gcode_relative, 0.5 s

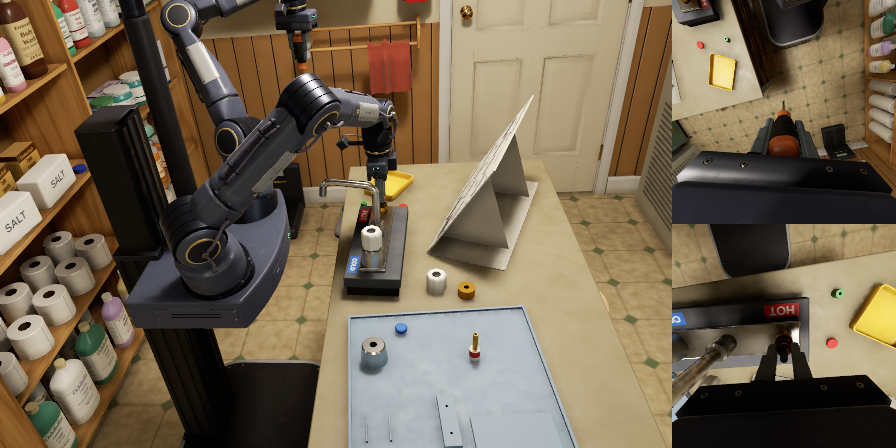R 413 144 120, 0 0 -100, 6 100 0, 20. L 189 491 381, 0 -1 -100, -94 34 -1, 29. Base. Camera 488 -1055 867, -13 81 -57, 99 10 -10

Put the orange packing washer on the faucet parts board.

T1 G91 G1 X3.7 Y-14.5 Z90.4 A0.0 B0.0 C0.0 S0.0
T2 G91 G1 X-0.3 Y-0.1 Z0.1 A0.0 B0.0 C0.0 S0.1
